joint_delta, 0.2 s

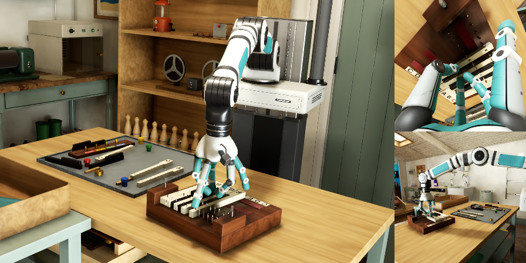R joints -13 69 43 0 69 120, 776 162 894, -1 0 -100, -30 -95 0, 15, tips 0 -17 145, 100 -32 140, 9 12 145, -8 12 145, -89 -29 145. Torso joints 703. Base. Camera 1815 628 1358, -86 -43 -26, -46 89 5

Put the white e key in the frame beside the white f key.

R515434588500478480504t500499500i506498495m501502501r498502501l485495491 B500500500
